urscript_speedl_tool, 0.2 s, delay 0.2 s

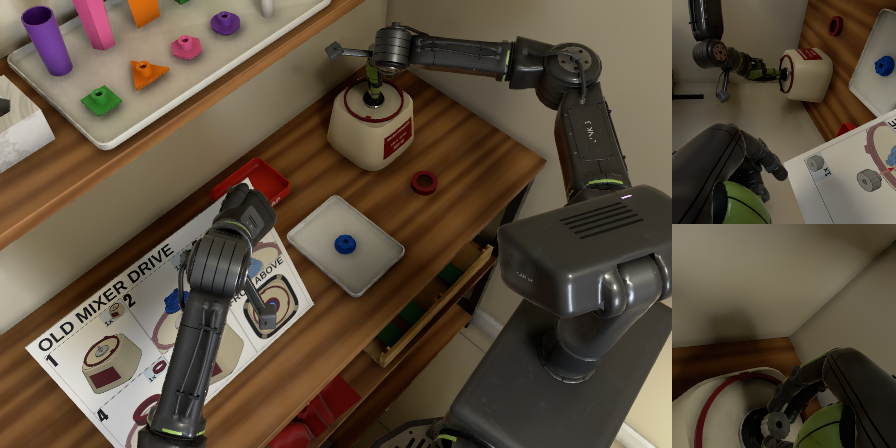R 95 980 980, -2 100 0, 4 0 100, 16, tips 15 31 124, 24 62 125, 6 62 125, -9 40 58, -21 40 52. L -146 839 551, -50 73 48, -69 0 -72, 31, tips 15 -15 124, 15 -78 125, 6 -44 74, -10 -40 66, -21 -39 60. Base. Camera 1144, 1 84 55, 100 -1 0

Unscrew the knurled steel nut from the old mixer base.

speedl(in_tool([0.001, 0.002, 0.004, -0.02, 0.00, -1.31]), a=5) # right
rq_move(250) # right
set_thumb([0.003, -0.009, 0.003]) # right
set_index([0.000, 0.000, 0.000]) # right
set_middle([0.001, 0.005, 0.003]) # right
set_ring([0.000, 0.006, -0.006]) # right
set_little([0.000, 0.000, 0.000]) # right
speedl(in_tool([0.000, 0.000, 0.000, 0.00, 0.00, 0.00]), a=5) # left
rq_move(172) # left
set_thumb([0.000, 0.000, 0.000]) # left
set_index([0.000, 0.000, 0.000]) # left
set_middle([0.000, 0.000, 0.000]) # left
set_ring([0.000, 0.000, 0.000]) # left
set_little([0.000, 0.000, 0.000]) # left
set_base([0.000, 0.000, 0.00])
